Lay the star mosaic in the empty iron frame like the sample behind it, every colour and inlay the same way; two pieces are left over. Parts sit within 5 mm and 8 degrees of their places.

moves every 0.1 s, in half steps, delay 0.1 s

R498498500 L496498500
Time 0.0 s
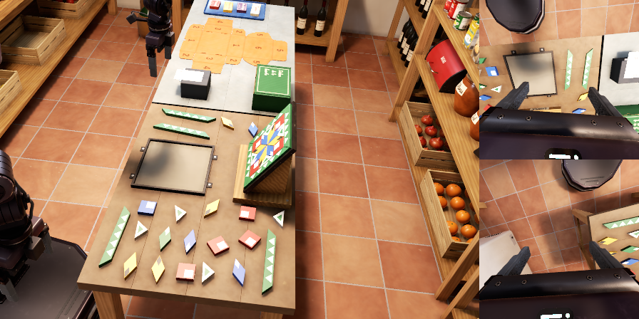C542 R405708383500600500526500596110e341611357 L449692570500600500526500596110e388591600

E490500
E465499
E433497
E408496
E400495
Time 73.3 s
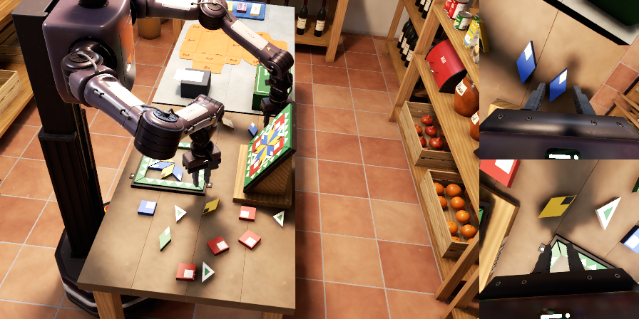C542 R488755500500600500413500452027e465654438 L551759583500600500596500527050e487660611

R515502465500548500500
R525502450500566500500
R528502443500574498500
R526504445500572498500 L496498501
R518502459500554500500e484498486
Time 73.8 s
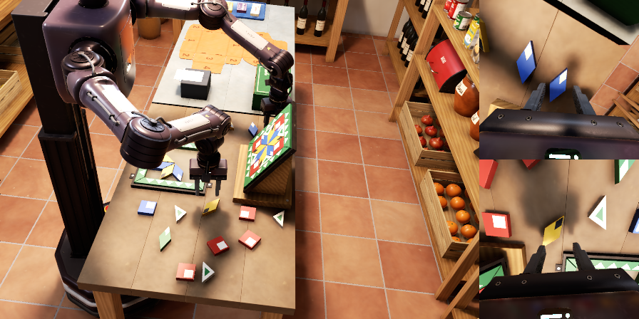C542 R494756487500600500400500508050e457656431 L551759582500600500596500527050e487660611

R512500476500534500500
R505498491500516500500
hold
R498498502
hold
R498502502
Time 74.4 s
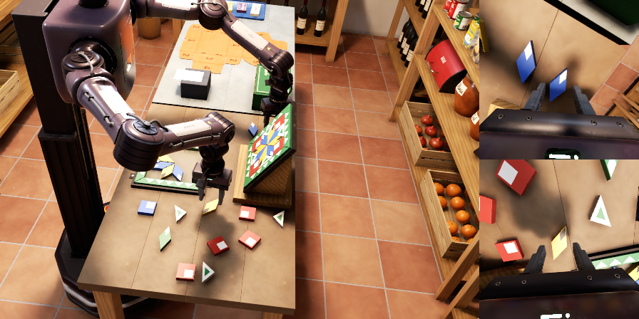C542 R496756484500600500403500524050e456655430 L551759582500600500596500527050e487660611

R498520502
R498538502
R496540503
R496530501498500498477
R498514500
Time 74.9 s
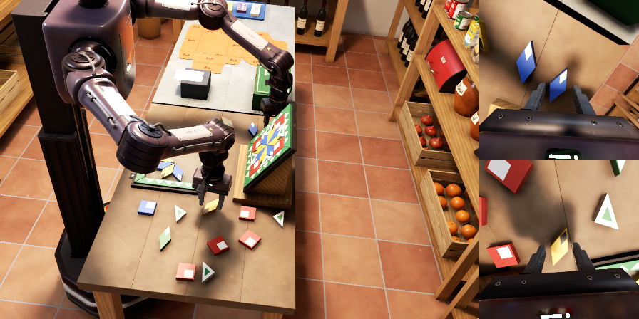C542 R496764484500600500403500523050e458659432 L551759582500600500596500527050e487660611

R498502502500500500500
hold
hold
hold
hold
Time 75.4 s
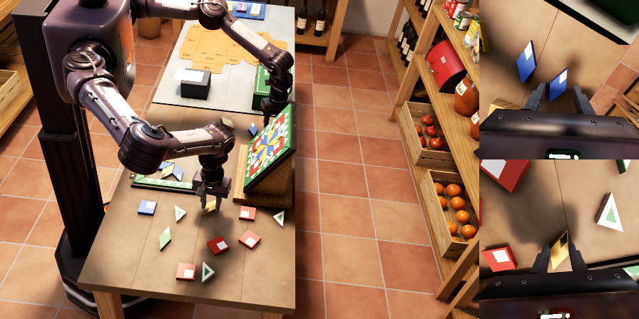C542 R496765484500600500403500524033e458659432 L551759582500600500596500527050e487660611

hold
R498496500
R498482500
R497468505500498500500
R494458513500490500500
R487456522500476500500
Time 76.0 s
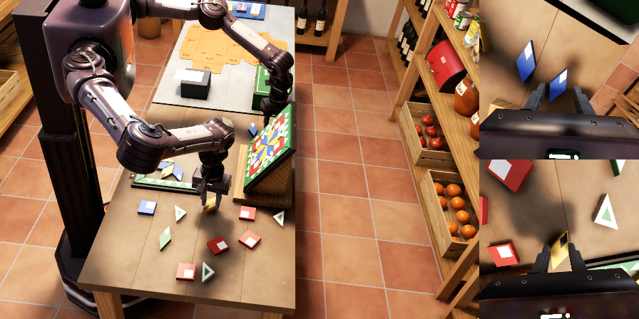C542 R495759485500600500402500520033e457657431 L551759582500600500596500527050e487660611

R478466542500452500500e521484517
R469482561500430500500e535488529
R464492568500422500500e540494536
R462498569500422500500e542496538
R464498568500422500500
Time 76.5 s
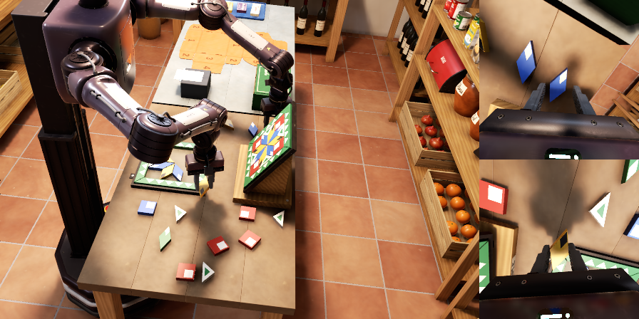C542 R488755500500600500409500460033e465654438 L551759583500600500596500527050e487660611

R464498568500422500500
R464498568500422500500
R462500569500422500500
R464504568500422500500
R465508564500424500500e538502565
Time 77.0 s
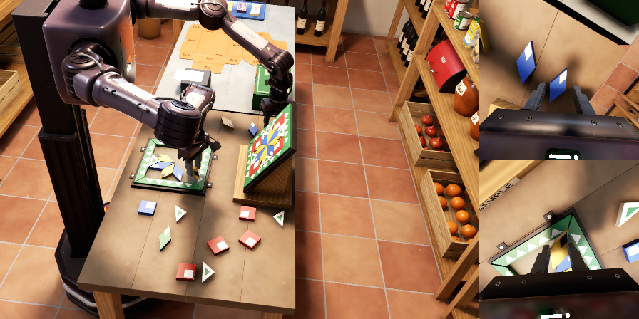C542 R478755519500600499461500408033e477655453 L551759583500600500596500527050e487660611

R473512549500444502500e528504552
R483514531502466502500e515506532
R492510513502484500500
R496502503
hold
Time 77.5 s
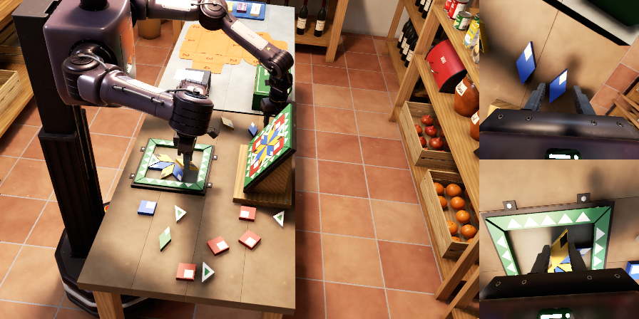C542 R475758526500600500491500400033e481655461 L551759583500600500596500527050e487660611

hold
hold
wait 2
R498498498
hold
hold
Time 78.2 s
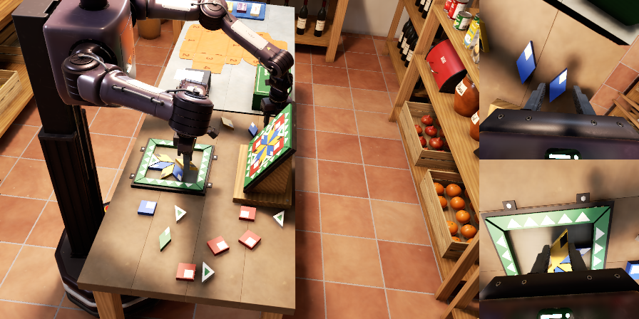C542 R474758526500600500490500400033e481655461 L551759583500600500596500527050e487660611

hold
R500504500
R500510502
R500514502
R500514500
R498516498
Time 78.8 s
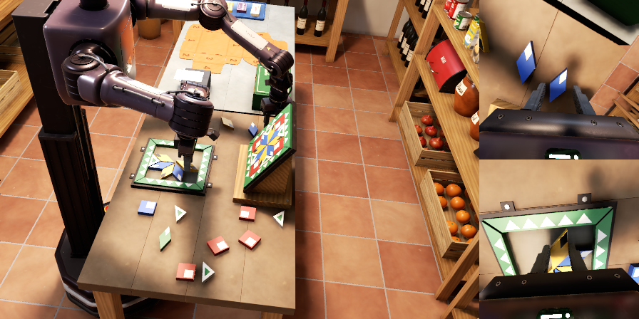C542 R475761526500600500490500400033e481657461 L551759583500600500596500527050e487660611

R496518499500498498510
R496510501500498498507
R498502500
hold
hold
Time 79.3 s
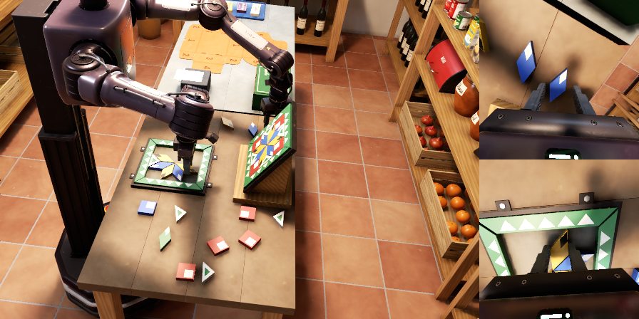C542 R475763526501600500491500400040e481659462 L551759583500600500596500527050e487660611

hold
R498496500
R498486500
R500474498500502500525
R505466483500506500500
R512466462500512500500
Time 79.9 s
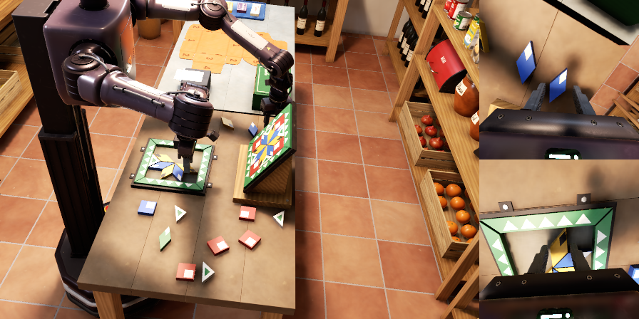C542 R475759524501600500489500401040e480656459 L551759583500600500596500527050e487660611

R526478423500526500500
R538492391500538500500
R541498376500542500500e425486406
R543498374500542500500e420490417
R545498376500542500500e423496433
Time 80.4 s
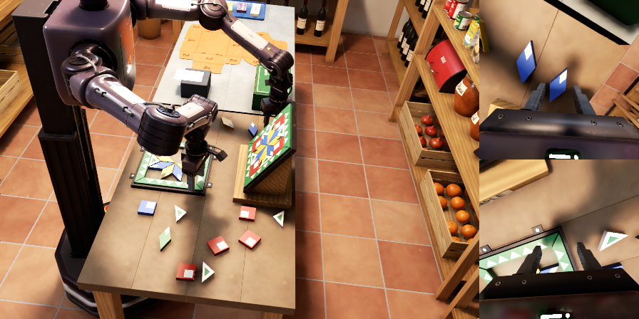C542 R486756496501600500457500410065e462652435 L551759582500600500596500527050e487660611

R544500378500542500500e429498446
R544498380500542500500e439504461
R543496376498542500500e453500473
R543500376498542500500
R543504384498540498500
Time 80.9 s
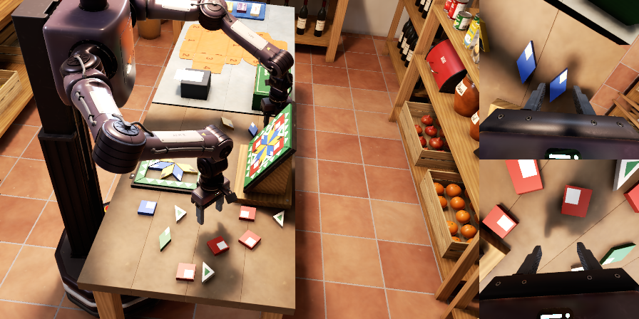C542 R499756461500600500425500434065e445652424 L551759582500600500596500527050e487660611

R529512415500530498500
R518514449500518498500
R509508478498508500500
R501500496498502500500
hold
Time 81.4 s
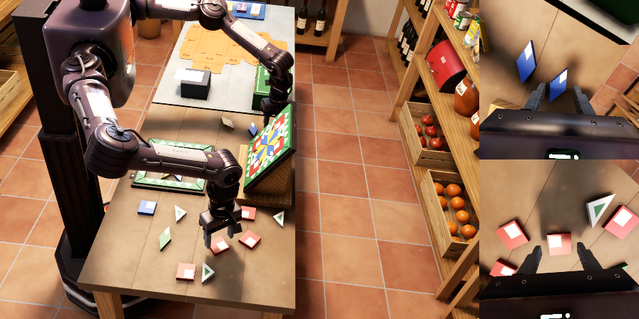C542 R504759448500600500415500447065e443653423 L551759582500600500596500527050e487660611

hold
hold
hold
R496498503
R497498505
hold
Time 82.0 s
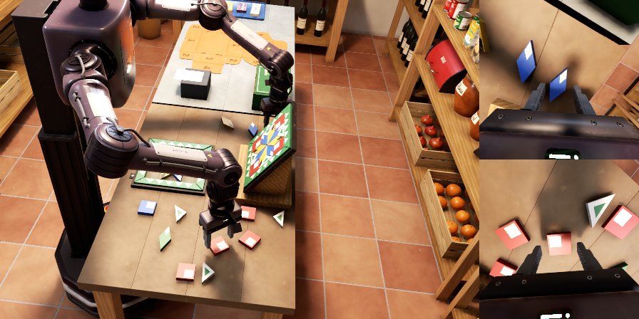C542 R503759448500600500415500447065e443653423 L551759582500600500596500527050e487660611

hold
hold
R496512501
R494526501
R496526501
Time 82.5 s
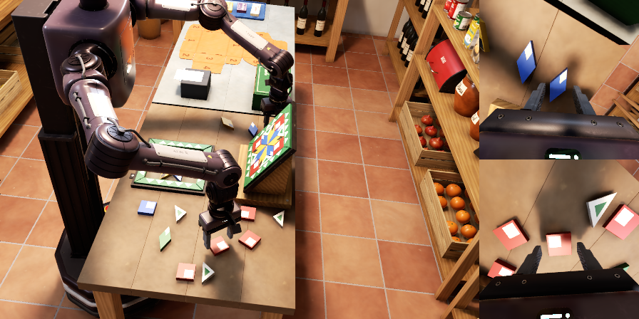C542 R503762448500600500415500447065e444654423 L551759582500600500596500527050e487660611

R498518502500500500477
R498508502
hold
hold
hold
hold
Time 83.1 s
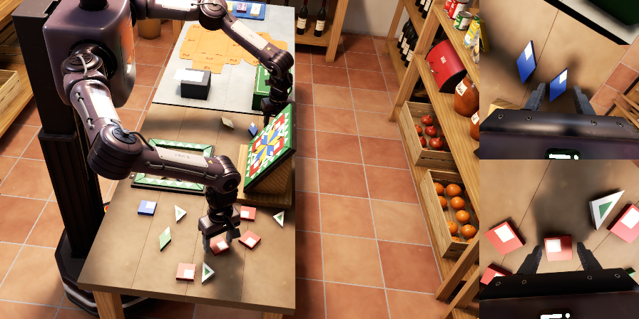C542 R503765448500600500415500447065e444655424 L551759582500600500596500527050e487660611

hold
hold
hold
hold
R498496502500500498493
R498482502500500500504
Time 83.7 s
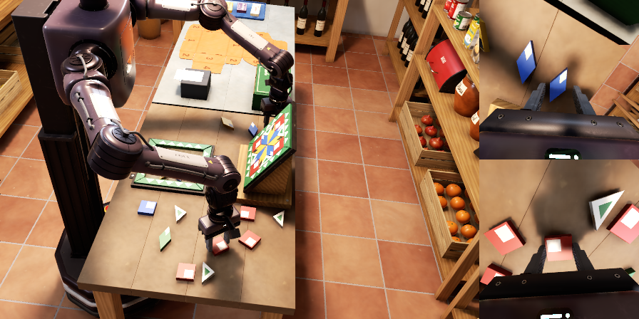C542 R503765448500600500415500447048e444655424 L551759582500600500596500527050e487660611

R497466505500500500500
R488456516500496500500
R472456531500488500500
R450468558500478500500
R430484584498468500500
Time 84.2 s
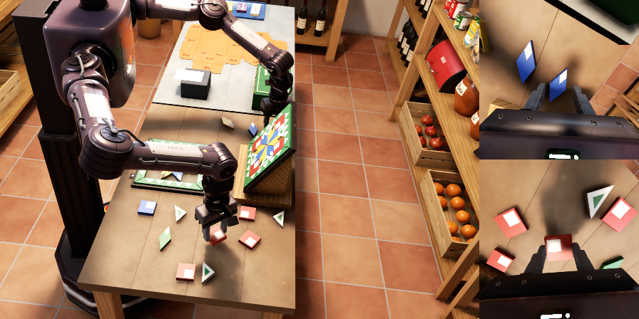C542 R497755455500600500421500439048e439653422 L551759582500600500596500527050e487660611

R422494597498464500500
R420498597500464500500
R422498597502464502500
R422498595502464502500
R422500595500464500500
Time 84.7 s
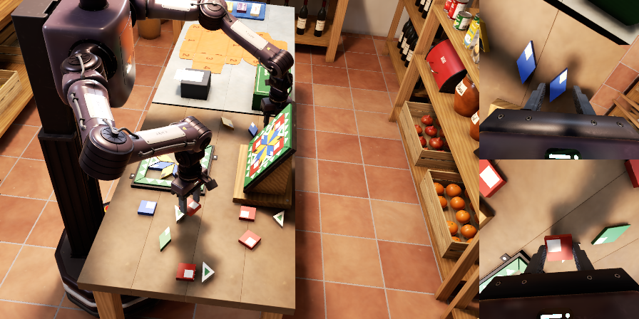C542 R476755481500600500446500416048e443655423 L551759582500600500596500527050e487660611

R420500597500464500500
R420498597500464500500e589506555
R422498595500464500500e600510573
R422502595500464502500e606520597
R425506591500466502500
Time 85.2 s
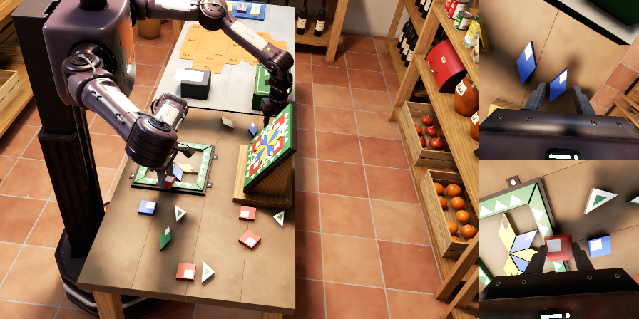C542 R455755507500600500478500402048e468658441 L551759583500600500596500527050e487660611

R442510570500474500500
R462514544500484500500
R483510519
R492504503
hold
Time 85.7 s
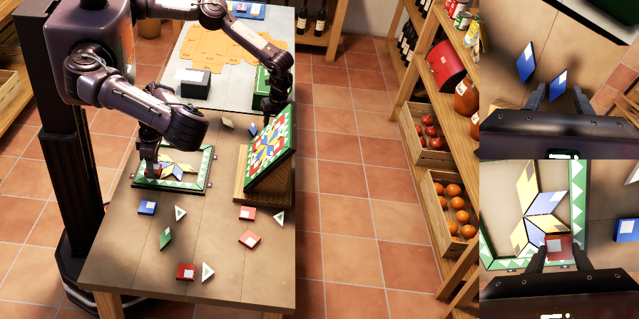C542 R446758518500600500491500400048e478664457 L551759583500600500596500527050e487660611

hold
hold
hold
R500498500
hold
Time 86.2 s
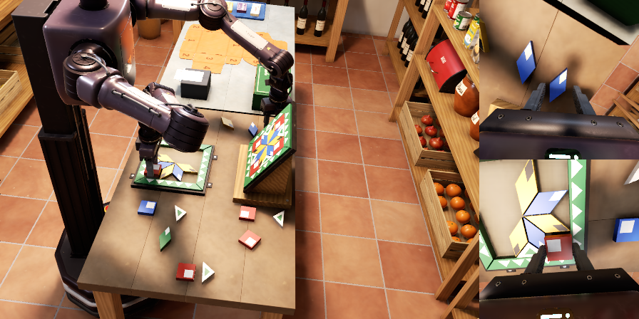C542 R446758518500600500491500400048e478664457 L551759583500600500596500527050e487660611

hold
hold
R500504502
R500508502
R498510502
R498510500
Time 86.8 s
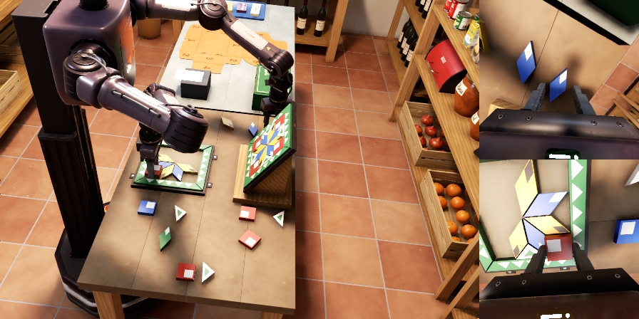C542 R447759518500600500491500400048e478665457 L551759583500600500596500527050e487660611

R496510501
R496508501
R498504500
hold
hold
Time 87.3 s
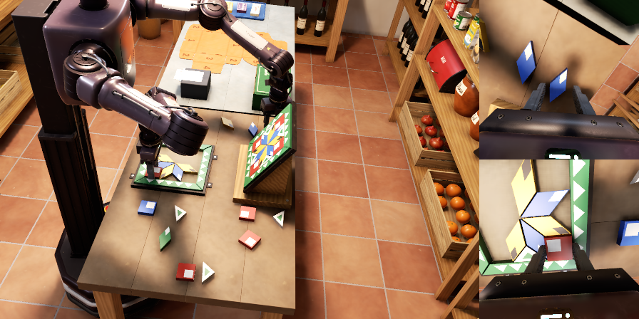C542 R447761518500600500491500400048e478667457 L551759583500600500596500527050e487660611

R498500500
R498502500502500500510
R496502501502500500507
hold
hold
R498500500
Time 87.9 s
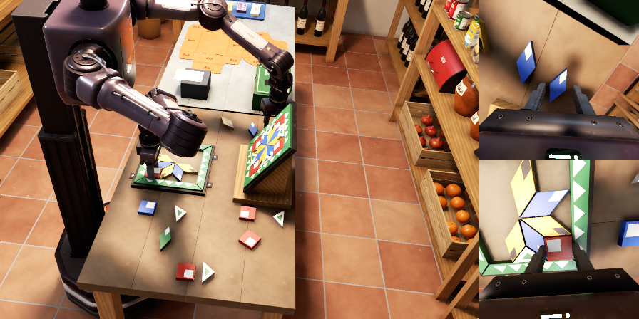C542 R446762518500600501491501400050e477667456 L551759583500600500596500527050e487660611

hold
R498498500
R498488500
R502476498500502500488
R510472488500506500500
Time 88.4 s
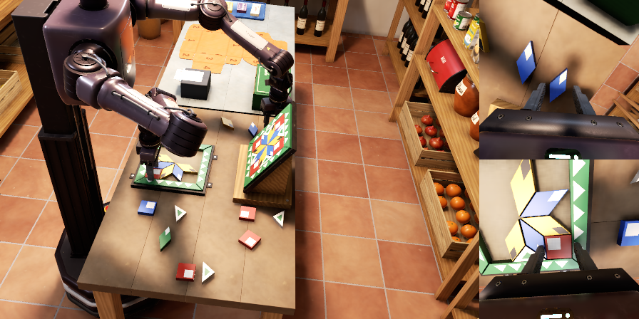C542 R447760517500600501491501400048e477665455 L551759583500600500596500527050e487660611

R526474472500514498500
R552484441500530500500
R572494416500544500500
R578500401500550500500
R575500397500550500500e399474423
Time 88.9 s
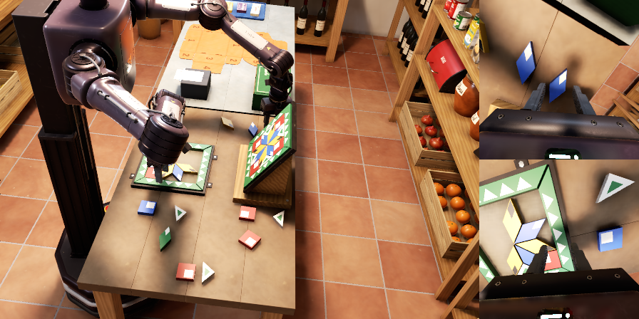C542 R460756503501600500465501406043e458657432 L551759583500600500596500527050e487660611

R571498398500550500500
R569498398498550500500
R565498395498550500500
R558498392500550498500
R556498388500550498500e455494485
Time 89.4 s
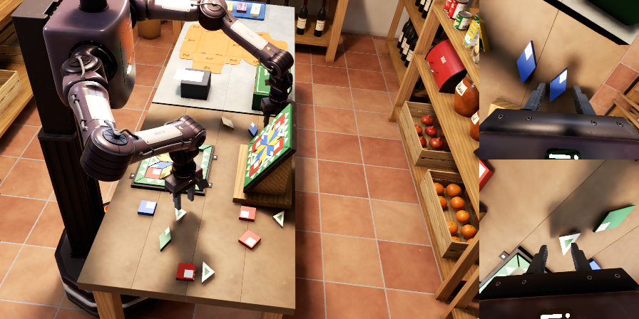C542 R479756474500600501426500433043e435656420 L551759583500600500596500527050e487661611

R551498387498550500500
R547500385498550500500
R543500384498550500500
R538500383500548498500
R533504386500546498500
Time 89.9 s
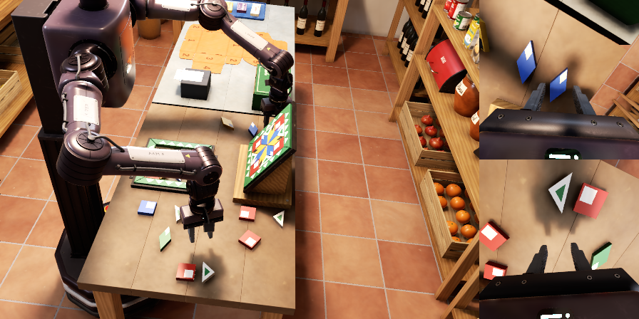C542 R493756441500600501403500475043e429655418 L551759582500600500596500527050e487660611

R521510414498536500500
R512514448498522500500
R507508479
hold
hold
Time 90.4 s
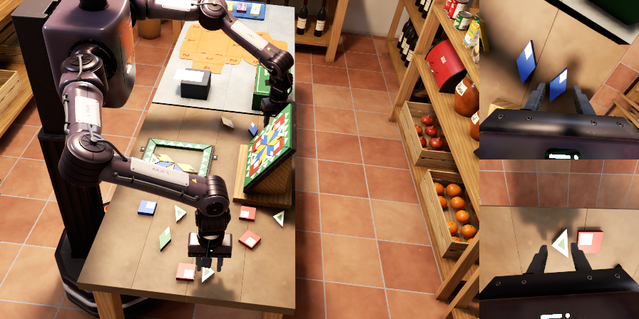C542 R498759424500600501400500498043e431656419 L551759582500600500596500527050e487660611

hold
hold
R498498500
L494506501500498500500
R498498502500502500500 L492520501500494500500
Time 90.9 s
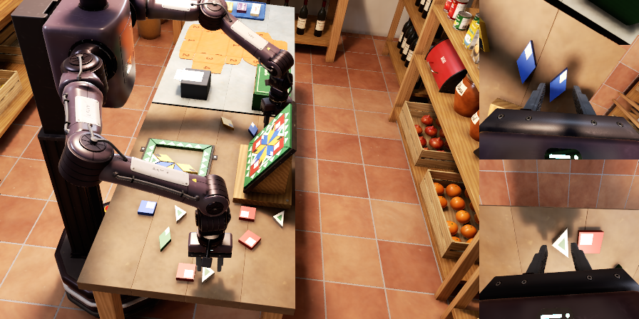C542 R498759424500600500400500498043e431656419 L551759582500600500596500527050e487661611

L492528499500492500500
L496524501
L498514502500500498477
hold
L494500503500500500500
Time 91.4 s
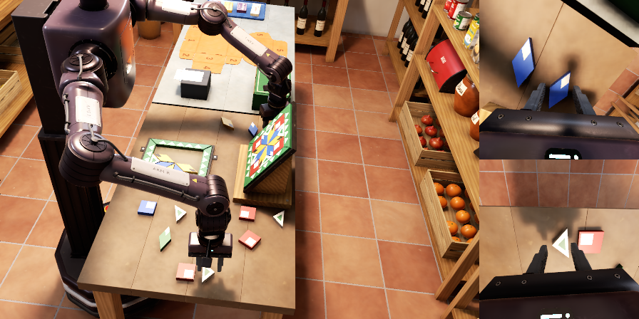C542 R498759424500600500400500499043e431656419 L550765582500600500595500530050e487664610

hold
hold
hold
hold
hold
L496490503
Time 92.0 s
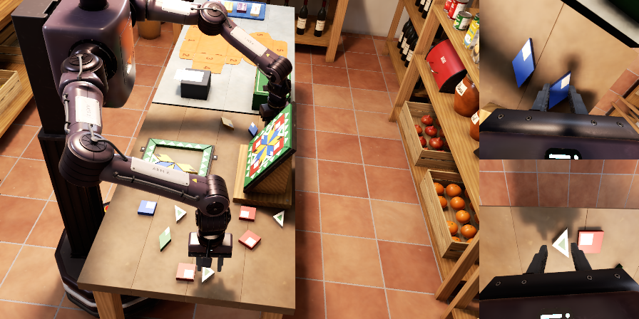C542 R498759424500600500400500499043e431656419 L550765582500600500595500530033e487664610

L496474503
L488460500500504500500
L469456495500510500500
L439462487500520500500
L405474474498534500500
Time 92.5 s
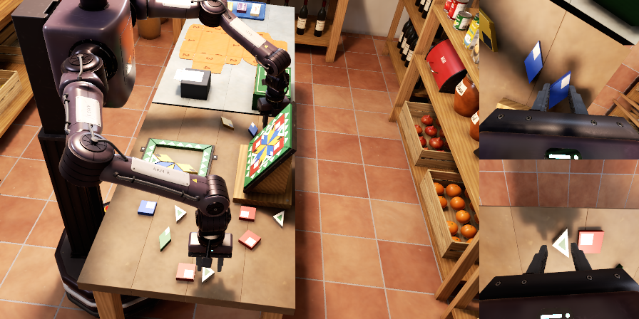C542 R498759424500600500400500499043e431656419 L544756580500600501597500522033e486657619

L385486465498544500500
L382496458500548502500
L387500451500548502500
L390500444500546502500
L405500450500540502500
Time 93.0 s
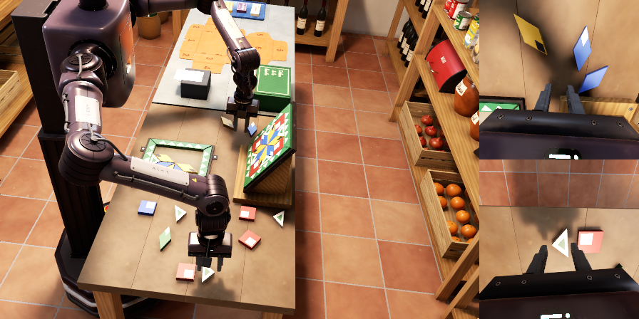C542 R498759424500600500400500499043e431656419 L513754568500600500598500479027e484654628

L447500474500522500500
L485500494
hold
L501500506500502500521
L509500519500510500500
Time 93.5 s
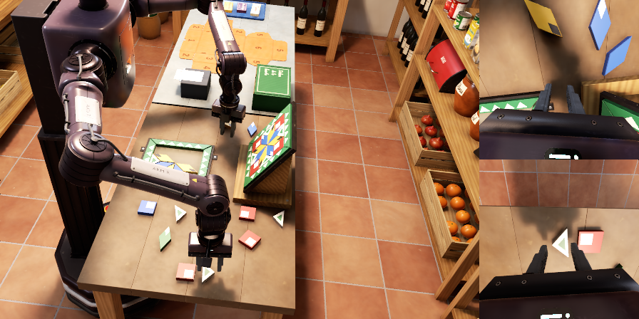C542 R498759425500600500400500499043e431656419 L507755565501600501595500469027e484654628

L526500536498522502500
L559502556498544502500
L589504563500564500500
L610504542500572500500
L613504513500570500500e523490426
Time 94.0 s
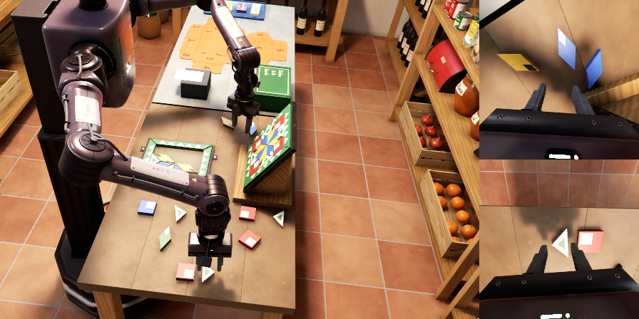C542 R498759425500600500400500499043e431656419 L526756577499600500572501431048e484652627

L590502492500552498500e521498424
L556500485500534498500
L523502492500516498500
L506498499500504498500
hold
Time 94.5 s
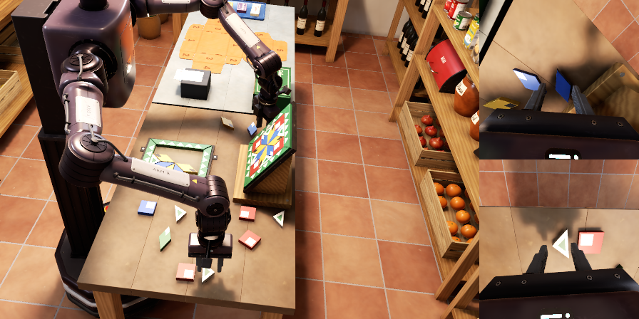C542 R498759424500600500400500499043e431656419 L540756574500600500550500413048e487652615

hold
L496510488
L495520479
L496528484
L497530496
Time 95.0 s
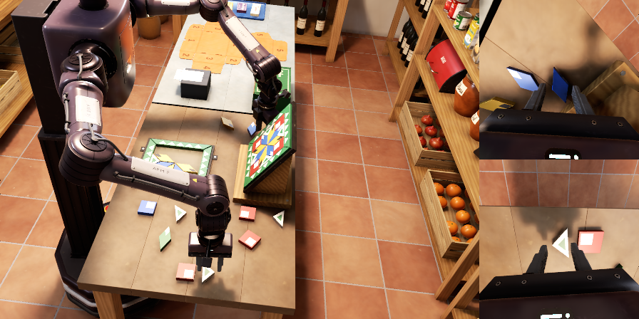C542 R498759424500600500400500499043e431656419 L540760571500600500550500413048e488655612

L496526503
L499518504
hold
L496502501
hold
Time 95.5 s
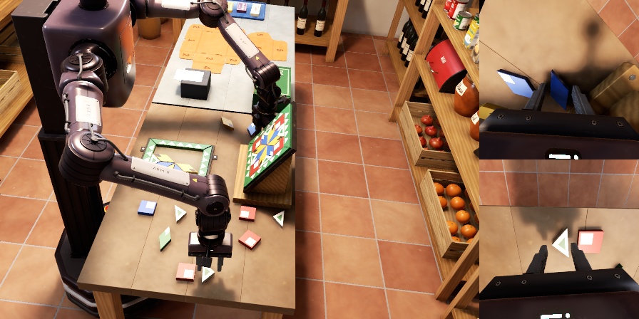C542 R498759424500600500400500499043e431656419 L540765571500600500550500413048e488658611

L496498503500500498479
hold
L498498502
hold
hold
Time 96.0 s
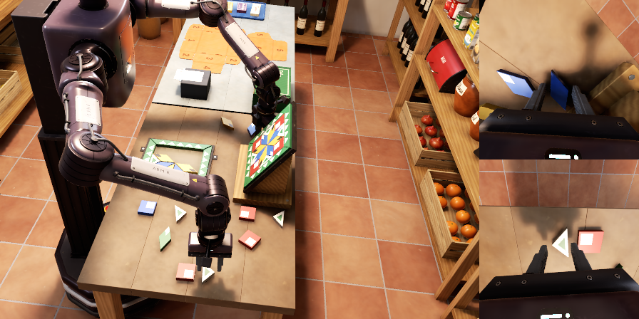C542 R498759424500600500400500499043e431656419 L540765571501600500550500413037e488657611

hold
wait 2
L496492503
L496478503
L497468505
L491464509
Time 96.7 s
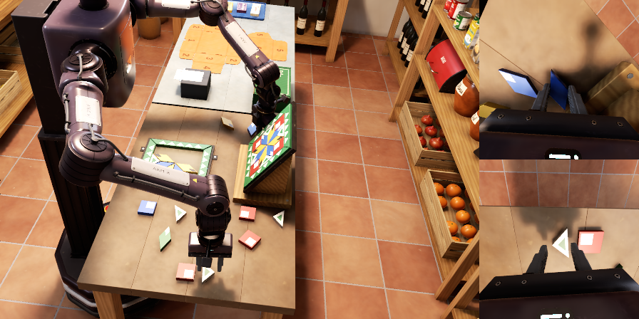C542 R498759424500600500400500499043e431656419 L540762571501600500550500413033e488655613

L488464514
L484466517
L486474516
L491486509
hold
